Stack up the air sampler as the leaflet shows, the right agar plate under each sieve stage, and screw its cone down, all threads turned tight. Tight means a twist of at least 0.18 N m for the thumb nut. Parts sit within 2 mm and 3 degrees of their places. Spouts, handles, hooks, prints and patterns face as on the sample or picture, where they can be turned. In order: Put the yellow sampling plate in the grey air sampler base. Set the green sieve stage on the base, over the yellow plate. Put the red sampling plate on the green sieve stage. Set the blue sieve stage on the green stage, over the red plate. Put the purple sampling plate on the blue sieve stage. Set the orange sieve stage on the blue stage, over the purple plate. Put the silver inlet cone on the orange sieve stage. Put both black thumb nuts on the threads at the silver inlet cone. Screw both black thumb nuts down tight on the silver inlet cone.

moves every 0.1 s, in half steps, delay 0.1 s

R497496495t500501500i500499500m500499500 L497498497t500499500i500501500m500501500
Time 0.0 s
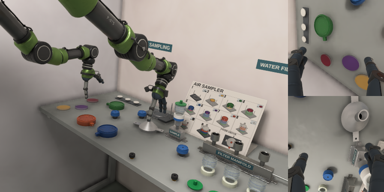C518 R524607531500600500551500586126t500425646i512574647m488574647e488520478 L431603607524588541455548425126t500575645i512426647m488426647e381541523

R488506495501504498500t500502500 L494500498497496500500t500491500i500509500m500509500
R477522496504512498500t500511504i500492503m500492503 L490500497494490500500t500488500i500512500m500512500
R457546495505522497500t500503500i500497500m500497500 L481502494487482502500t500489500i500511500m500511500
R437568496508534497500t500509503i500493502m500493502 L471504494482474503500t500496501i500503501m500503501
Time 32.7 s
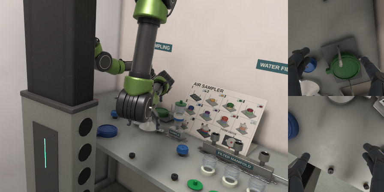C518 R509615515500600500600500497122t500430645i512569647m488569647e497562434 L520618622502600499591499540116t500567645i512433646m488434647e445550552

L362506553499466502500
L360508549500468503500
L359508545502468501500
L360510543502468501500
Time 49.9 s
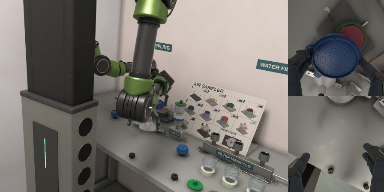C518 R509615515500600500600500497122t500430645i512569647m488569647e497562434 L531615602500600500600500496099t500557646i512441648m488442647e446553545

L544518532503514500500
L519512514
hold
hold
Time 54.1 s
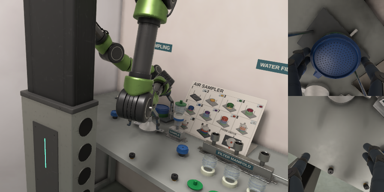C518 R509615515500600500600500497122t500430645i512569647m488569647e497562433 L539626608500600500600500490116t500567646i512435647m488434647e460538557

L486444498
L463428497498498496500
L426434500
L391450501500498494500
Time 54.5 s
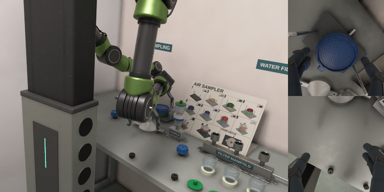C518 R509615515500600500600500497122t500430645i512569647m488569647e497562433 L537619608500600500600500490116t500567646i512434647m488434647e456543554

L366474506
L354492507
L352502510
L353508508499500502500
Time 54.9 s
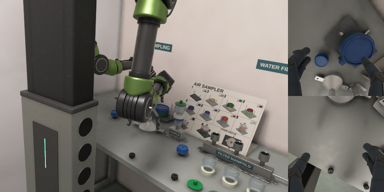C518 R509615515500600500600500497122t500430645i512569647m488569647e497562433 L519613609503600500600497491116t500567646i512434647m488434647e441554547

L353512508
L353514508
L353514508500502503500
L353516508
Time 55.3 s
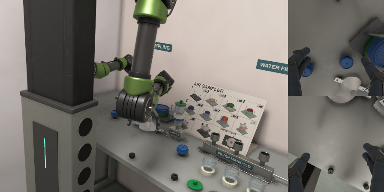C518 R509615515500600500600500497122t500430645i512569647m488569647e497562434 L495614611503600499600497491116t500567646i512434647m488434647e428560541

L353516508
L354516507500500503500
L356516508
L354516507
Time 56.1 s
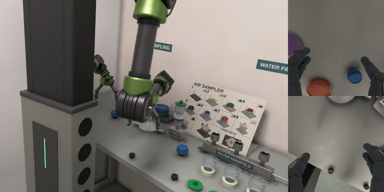C518 R509615515500600500600500497122t500430645i512569647m488569647e497562434 L447620614502600500600498490116t500567646i512434647m488434647e414564531

L356518505500500503500
L357518506
L373520504
L400522503
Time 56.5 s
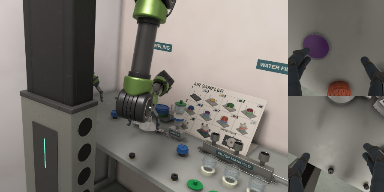C518 R509615515500600500600500497122t500430645i512569647m488569647e497562434 L424623616501600500600499490116t500567646i512434647m488434647e410564531

L433518501
L466510500
hold
hold
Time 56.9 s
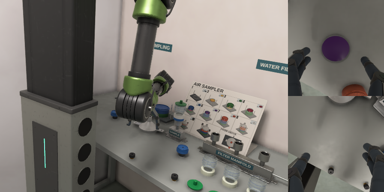C518 R509615515500600500600500497122t500430645i512569647m488569647e497562434 L410626616501600500600499490116t500567646i512434647m488434647e407563534

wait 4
L501500498
hold
hold
L501498498
hold
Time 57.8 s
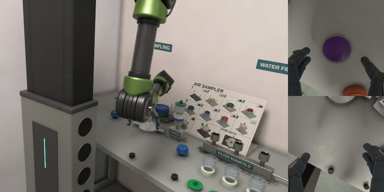C518 R509615515500600500600500497122t500430645i512569647m488569647e497562434 L410627617500600500600500490116t500567646i512434647m488434647e407563534

hold
L501514498t500492500i500508500m500508500
L503532500502502501500t500498500i500501500m500501500
L504544498t500493501i500505501m500505501
L503544500t500497500i500504500m500504500
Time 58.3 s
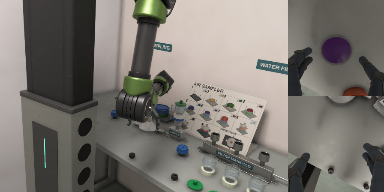C518 R509615515500600500600500497122t500430645i512569647m488569647e497562434 L410630617500600500599500490108t500563646i512438647m488437647e407563534

L501536498i500504500m500504500
L500526497t500498499i500503499m500503499
L500514497t500497499i500503499m500503499
L500506497t500499500i500499500m500499500
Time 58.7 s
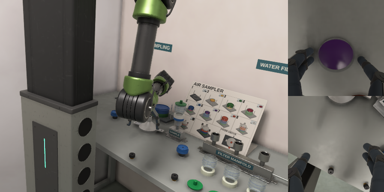C518 R509615515500600500600500497122t500430645i512569647m488569647e497562434 L410636617500600500599500489100t500559646i512442647m488442647e407563535

Lt500493501i500506501m500505501
Lt500499500i500501500m500501500
Lt500493500i500507500m500506500
Lt500488500i500510500m500510500
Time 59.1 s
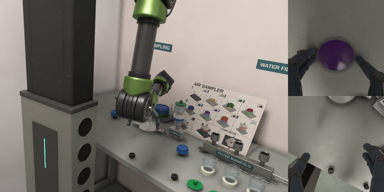C518 R509615515500600500600500497122t500430645i512569647m488569647e497562434 L410636617500600500599500489092t500555646i512445647m488445647e407563535

Lt500497500i500504500m500504500
Lt500502500i500504500m500504500
Lt500499500i500501500m500501500
Lt500494500i500504500m500504500
Lt500489499i500506500m500506500
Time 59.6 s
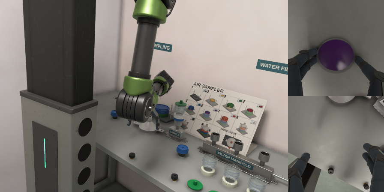C518 R509615515500600500600500497122t500430645i512569647m488569647e497562434 L410636617500600500599500489082t500550646i512451647m488450647e407563535

Li500507500
L500486497i500508500m500508500
L500466497i500509500
L520450496t500492500
L552442492t500491500
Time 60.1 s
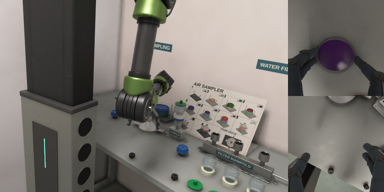C518 R509615515500600500600500497122t500430645i512569647m488569647e497562434 L410635617500600500599500489080t500548645i512451647m488451647e407563535

L588446486
L618454483
L633464480
L642470480
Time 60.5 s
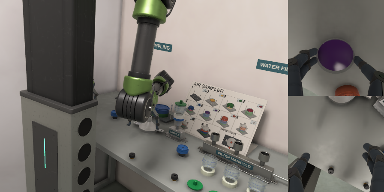C518 R509615515500600500600500497122t500430645i512569647m488569647e497562434 L422626615499600500599501489080t500548645i512451647m488451647e409564531

L642474480
L643476478500500497500
L640476478
L641476477
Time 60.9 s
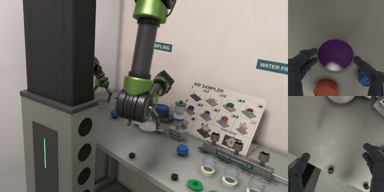C518 R509615515500600500600500497122t500430645i512569647m488569647e497562434 L445622612499600500599501489080t500548645i512451647m488451647e413564529

L642476480
L643476478
L642476480
L641476477
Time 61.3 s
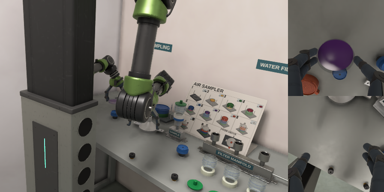C518 R509615515500600500600500497122t500430645i512569647m488569647e497562434 L468618609499600500599501489080t500548645i512451647m488451647e418563531

L642476480
L642476480
L642476480
L642476482
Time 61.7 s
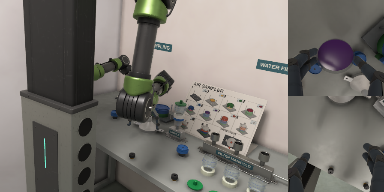C518 R509615515500600500600500497122t500430645i512569647m488569647e497562434 L491615606500600500599500489080t500548645i512451647m488451647e426561536

L643480484
L644482489
L640488499
L637494515
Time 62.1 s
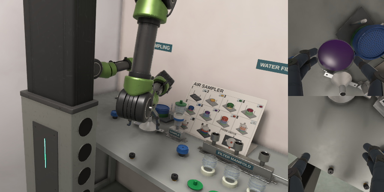C518 R509615515500600500600500497122t500430645i512569647m488569647e497562434 L515612604500600500599500489080t500548645i512451647m488451647e438556543

L618504525
L590516527
L554520523501498498500
L525514514
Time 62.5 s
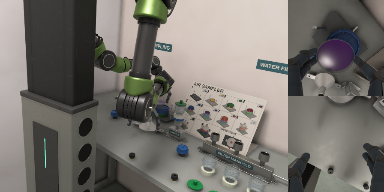C518 R509615515500600500600500497122t500430645i512569647m488569647e497562434 L535612607500600500599500489080t500548645i512451647m488451647e453546552

hold
hold
hold
hold
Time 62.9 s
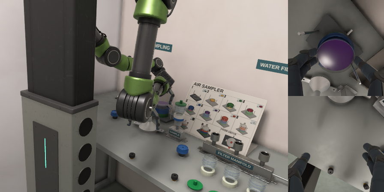C518 R509615515500600500600500498122t500430645i512569647m488569647e497562433 L539614609500600500600500490080t500548645i512451647m488451647e457542554

L498498499
hold
L498502499
L497508497
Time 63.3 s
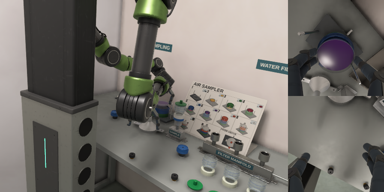C518 R509615515500600500600500497122t500430645i512569647m488569647e497562433 L539614609500600500600500490080t500548645i512451647m488451647e457542554

L497518497
L497524497
L498526499
L498522499
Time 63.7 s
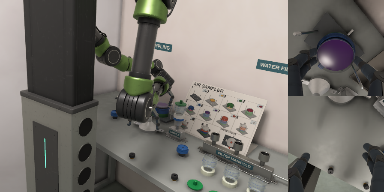C518 R509615515500600500600500497122t500430645i512569647m488569647e497562433 L539618608500600500600500490080t500548645i512451647m488451647e457542554

L498514499
L497508497
hold
hold
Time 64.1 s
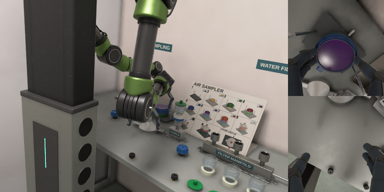C518 R509615515500600500600500497122t500430645i512569647m488569647e497562433 L539620609500600500600500490080t500548645i512451647m488451647e458541555

hold
Lt500496500i500504500m500504500
Lt500499500i500500501m500500501
Lt500501500i500498500m500498500
L498500499498500499500t500503500i500497500m500497500
Lt500504500i500496500m500496500
Lt500508500i500494500m500494500
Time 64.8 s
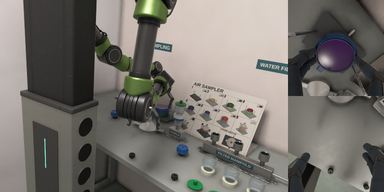C518 R509615515500600500600500497122t500430645i512569647m488569647e497562433 L539620608500600500600500490084t500550645i512449647m488449647e458541555

L498498499500500500500t500507500m500496500
Lt500504500
hold
hold
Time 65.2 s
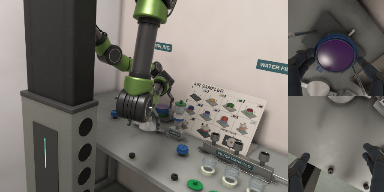C518 R509615515500600500600500497122t500430645i512569647m488569647e497562433 L539621608500600500600500490096t500557645i512444647m488444647e458540555

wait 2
R488500505 L497484500
R471502515 L497464500
R444504534500498500500 L490434502
R416506552500496500500 L481404507499498502500
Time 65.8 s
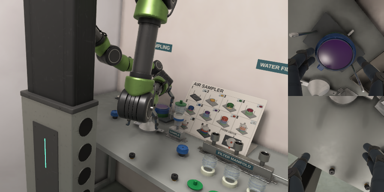C518 R507615516500600500600500497122t500430645i512569647m488569647e497562434 L539619609500600500600500490096t500557645i512444647m488444647e458541555

R391508565 L462386523499496502500
R378508572502494501500 L444384544
R372508575 L428392562499496502500
R371508576500494503500 L420400574
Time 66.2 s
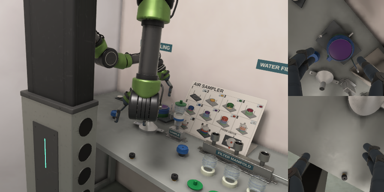C518 R490616527500600500600500500122t500430645i512569647m488569647e504564439 L533600613500600500600500492096t500557645i512444647m488444647e454544554

R371510576 L417406581
R369508575500496503500 L414410584
R371508573 L414410584
R371508573502496501500 L413412583
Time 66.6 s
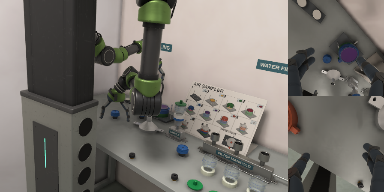C518 R472618538500600499600500502122t500430645i512569647m488569647e506565454 L521587625500600499600500493096t500557645i512444647m488444647e449543560

R372510575502496501500 L413412583500498500500
R372510575502496501500 L413412583
R374512573502496501500 L413412583
R375514572502496501500 L413412583
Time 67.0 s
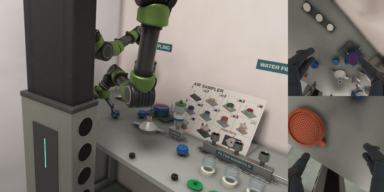C518 R449620552500600500600500505122t500430645i512569647m488569647e500564470 L506571640500600499600500493096t500557645i512444647m488444647e445539569

R388518562502496501500 L413414583
R414524548 L414412582
R445524530503498500500 L428426568
R474516512 L455452540
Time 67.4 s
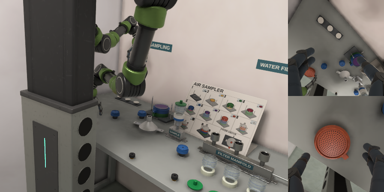C518 R433623561500600500600500507122t500430645i512569647m488569647e490559486 L493559653500600499600500493096t500557645i512444647m488444647e441531580

R490506502
hold
hold
hold
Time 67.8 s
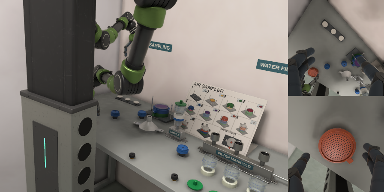C518 R429625563500600501600500507122t500430645i512569647m488569647e488558489 L488553658500600499600500493096t500557645i512444647m488444647e439526584

R503518500499498502500t500504500i500496500m500496500 L487484510
R506534502t500505501i500497501m500497501 L473468522
R507548501t500517504i500488503m500488503 L463456531501498498500
R504548498500500500500t500503501i500498501m500498501 L461452533
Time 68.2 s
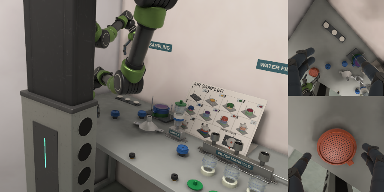C518 R430628563500600500600500508116t500433646i512566647m488566647e488558489 L486551660500600499600500494096t500557645i512444647m488444647e439525585

R503540497t500513502i500490502m500490502 L460452534
R501528496t500492498i500503498m500503498 L463456531502500501500
R501516496t500501500i500500499m500500499 L473468522
Rt500508501i500495501m500495501
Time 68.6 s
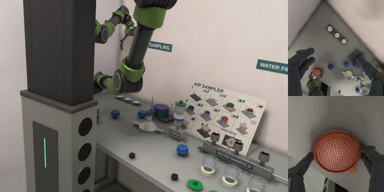C518 R430635564500600500600500508105t500439647i512561648m488561648e487557491 L479544667500600500600500494096t500557645i512444647m488444647e436519590

R501502498500500500500t500496498i500503499m500503499
hold
Rt500491497i500505498m500504498
R500498497t500496499i500502499m500502499
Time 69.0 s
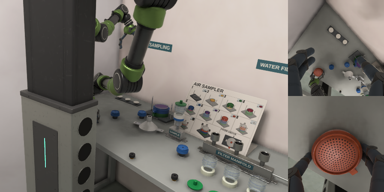C518 R430636564500600500600500508110t500436646i512563647m488564647e487557491 L477542668500600500600500494096t500557645i512444647m488444647e435517592

Rt500499500
hold
R500496497 L501498493
hold
hold
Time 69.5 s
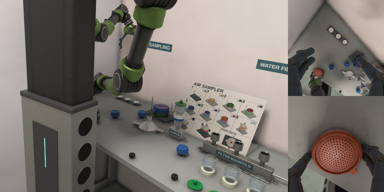C518 R430635564500600500600500508113t500434645i512565647m488565646e487557491 L477542668500600500600500494096t500557645i512444647m488444647e435518592

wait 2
Rt500505500i500495500m500495500
hold
Rt500505500i500495500m500495500
Rt500505500i500495500m500495500
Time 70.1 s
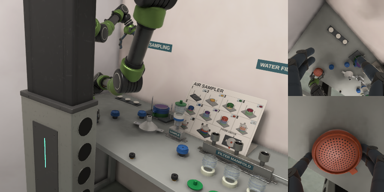C518 R430635564500600500600500508105t500439646i512561647m488561646e487557491 L478542667500600500600500494096t500557645i512444647m488444647e435518591

Rt500505500i500495500m500494500
Rt500501500i500499500m500499500
Rt500507501i500495501m500495501
Rt500514502i500490502m500490502
Rt500519502i500486502m500485502
Rt500518501i500486501
R500488497t500518501i500484501m500484501
R500468497
R510448501500508500500
